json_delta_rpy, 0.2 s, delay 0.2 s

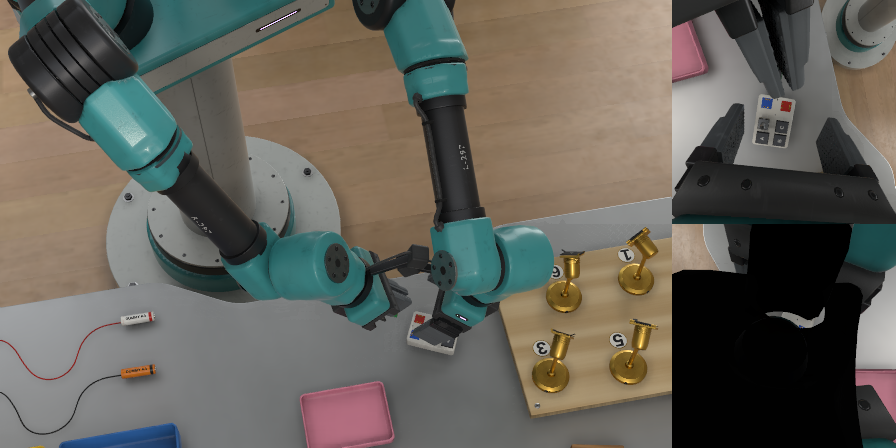R 709 -23 89, 16 56 -81, 96 -26 1, 5. L 740 27 68, -36 -33 -87, -66 75 -1, 80. Camera 1292 -445 1398, -47 27 -84, 54 84 -3

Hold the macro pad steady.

{"right": {"position": {"x": 0.2, "y": -0.5, "z": -0.3}, "grip": 0.00}}
